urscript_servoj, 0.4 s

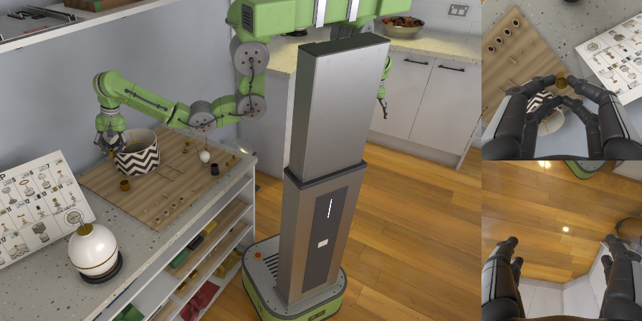R joints 66 -13 44 79 55 -141 -57, 233 -542 900, 0 0 -100, 71 71 0, 126, tips 18 -74 147, 18 74 147, -18 74 147, -18 -74 147. L joints 72 -1 63 63 125 144 -48, 246 664 1063, 12 21 -97, 16 96 23, 12, tips 18 13 146, 18 -15 146, -18 -4 146, -18 7 146. Torso joints 790. Base. Camera -824 636 1734, 73 -32 -61, -42 -91 -3
servoj([1.1565, -0.2302, 0.7602, 1.3758, 0.9567, -2.4618, -0.9865]) # right
rq_move(0) # right
set_thumb([0.018, -0.074, 0.147]) # right
set_index([0.018, 0.074, 0.147]) # right
set_middle([-0.018, 0.074, 0.147]) # right
set_ring([-0.018, -0.074, 0.147]) # right
servoj([1.2534, -0.0114, 1.1000, 1.0918, 2.1888, 2.5212, -0.8392]) # left
rq_move(230) # left
set_thumb([0.018, 0.013, 0.146]) # left
set_index([0.018, -0.015, 0.146]) # left
set_middle([-0.018, -0.004, 0.146]) # left
set_ring([-0.018, 0.007, 0.146]) # left
set_torso([0.790])
set_base([0.000, 0.000, 0.0000])

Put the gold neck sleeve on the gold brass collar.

servoj([1.1557, -0.2299, 0.7596, 1.3761, 0.9554, -2.4611, -0.9865]) # right
servoj([1.3978, 0.1305, 1.1247, 0.9253, 2.1263, 2.6186, -0.8584]) # left
rq_move(255) # left
set_thumb([0.018, 0.004, 0.143]) # left
set_index([0.018, -0.001, 0.142]) # left
set_middle([-0.018, 0.008, 0.140]) # left
set_ring([-0.018, -0.004, 0.140]) # left
set_base([0.000, 0.000, -0.0003])
